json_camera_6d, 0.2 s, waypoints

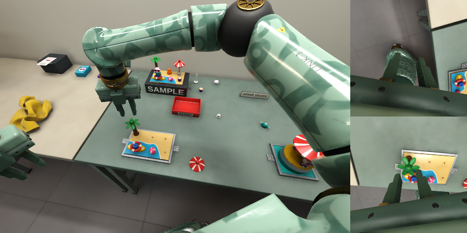R -160 -17 470, -1 65 76, 99 -11 10, 29. L -379 136 360, 1 65 76, 62 -60 51, 33. Base. Head -20 50. Camera 496, 0 -64 -77
{"right": {"position": [-0.160, -0.017, 0.470], "rotation": [-0.148, -0.756, 0.637, 0.989, -0.110, 0.100], "gripper": 0.029}, "left": {"position": [-0.379, 0.136, 0.360], "rotation": [-0.787, -0.467, 0.404, 0.617, -0.602, 0.506], "gripper": 0.033}, "base": [0.000, 0.000, 0.000], "head": [-0.349, 0.874]}

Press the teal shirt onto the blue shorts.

{"right": {"position": [-0.159, -0.017, 0.470], "rotation": [-0.148, -0.757, 0.636, 0.989, -0.110, 0.100], "gripper": 0.029}, "left": {"position": [-0.378, 0.136, 0.360], "rotation": [-0.783, -0.474, 0.403, 0.622, -0.599, 0.504], "gripper": 0.033}, "base": [-0.009, -0.033, 0.000], "head": [-0.349, 0.874]}
